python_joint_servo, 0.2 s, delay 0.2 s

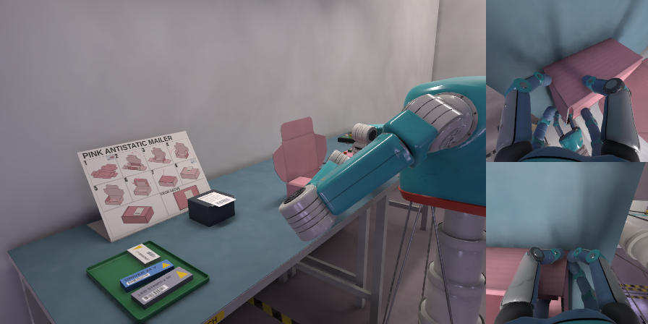R joints 53 37 -63 114 59 -94 -57, 383 -124 824, 9 3 -100, -73 68 -5, 10, tips 0 -14 122, 9 0 120, 0 9 120, -12 0 121. L joints 33 50 -57 134 -153 61 123, 380 104 861, 50 -51 -70, 76 65 7, 61, tips 0 38 123, 39 0 123, 0 -37 123, -41 0 124. Torso joints 438. Base. Camera -168 1027 1282, 69 -67 -27, -71 -71 -5
right.servo_j([0.932, 0.647, -1.091, 1.985, 1.023, -1.643, -1.000])
right.gripper.move(0.010)
right.move_thumb(0.000, -0.014, 0.122)
right.move_index(0.009, 0.000, 0.120)
right.move_middle(0.000, 0.009, 0.120)
right.move_ring(-0.012, 0.000, 0.121)
left.servo_j([0.578, 0.879, -0.994, 2.347, -2.673, 1.062, 2.142])
left.gripper.move(0.061)
left.move_thumb(0.000, 0.038, 0.123)
left.move_index(0.039, 0.000, 0.123)
left.move_middle(0.000, -0.037, 0.123)
left.move_ring(-0.041, 0.000, 0.124)
torso.move(0.438)
base.move(0.000, 0.000, 0.000)

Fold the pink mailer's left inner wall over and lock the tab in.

right.servo_j([0.932, 0.645, -1.092, 1.985, 1.024, -1.641, -1.000])
right.gripper.move(0.000)
right.move_thumb(0.000, -0.010, 0.120)
right.move_index(0.009, -0.002, 0.120)
right.move_middle(-0.001, 0.009, 0.119)
right.move_ring(-0.008, -0.002, 0.119)
left.servo_j([0.888, 0.615, -1.023, 2.105, -2.235, 1.692, 2.283])
left.gripper.move(0.042)
left.move_thumb(0.000, 0.029, 0.122)
left.move_index(0.026, 0.000, 0.121)
left.move_middle(0.000, -0.025, 0.121)
left.move_ring(-0.028, 0.000, 0.121)
